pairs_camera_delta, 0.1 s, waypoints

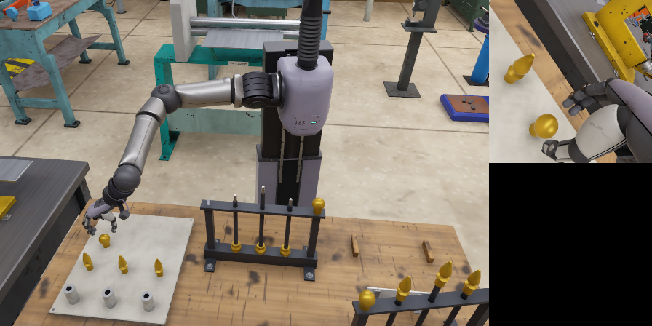R -404 192 1120, 0 79 61, -100 5 -6, 44, tips 13 11 104, 20 68 105, 6 67 105, -8 34 55. Base. Camera 906, 0 -79 -61

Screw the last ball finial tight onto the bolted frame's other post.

position x=-6 y=+25 z=+19 rotation rx=-0.1 ry=-0.2 rz=-0.1 grip=+1 thumb thumb_x=-1 thumb_y=+1 thumb_z=+0 index index_x=+0 index_y=-1 index_z=+0 middle middle_x=+0 middle_y=+0 middle_z=+0 ring ring_x=+0 ring_y=+0 ring_z=+0 | base forward=+0 left=+0 turn_left=+0.0
